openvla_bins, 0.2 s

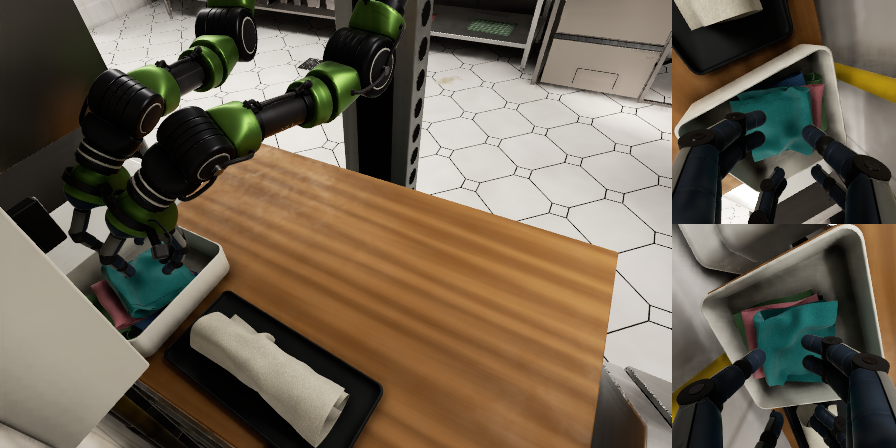R -365 28 674, -7 76 65, 73 -40 56, 35, tips 0 -27 145, 12 25 147, -12 25 146. L -297 65 630, -26 69 68, -84 18 -51, 35, tips 0 27 146, 12 -26 147, -12 -26 147. Base. Camera 600, -7 -69 -72

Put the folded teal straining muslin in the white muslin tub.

141 119 130 125 129 127 85 128 126 128 128 130 128 128 130 128 144 119 128 126 131 126 86 128 130 128 128 126 128 128 126 128 128 128 128
